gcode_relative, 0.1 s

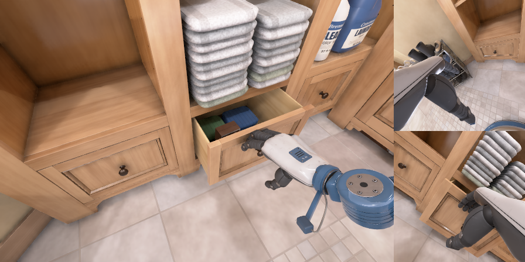R 383 -566 183, 32 -25 -91, 70 -59 41, 109, tips 21 0 177, 30 132 178, 5 130 178, -18 133 173, -39 134 152. L 412 -67 566, 0 0 -100, -100 0 0, 136, tips 21 15 175, 30 -148 177, 6 -149 178, -18 -150 173, -40 -147 146. Camera 429 -221 709, 27 -59 -76, -93 -37 -5

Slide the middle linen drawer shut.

T1 G91 G1 X12.0 Y-12.1 Z0.3 A0.0 B0.0 C0.0 S112.6
T1 M100 (middle) 0.1 1.3 0.3
